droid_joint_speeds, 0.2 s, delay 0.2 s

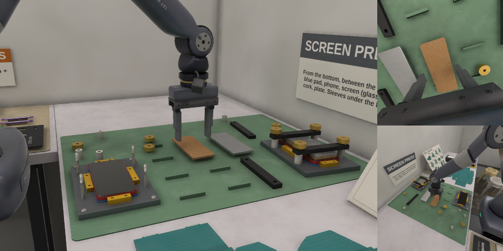R joints -9 50 81 0 48 100, 547 80 45, 0 0 -100, -100 0 0, 68. Torso joints 523. Base. Camera 236 -635 320, 37 88 -31, 92 -38 1

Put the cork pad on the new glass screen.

[0.01, -0.01, 0.01, 0.00, 0.00, -0.01, 0.38, 0.000, 0.000, 0.000, 0.00]
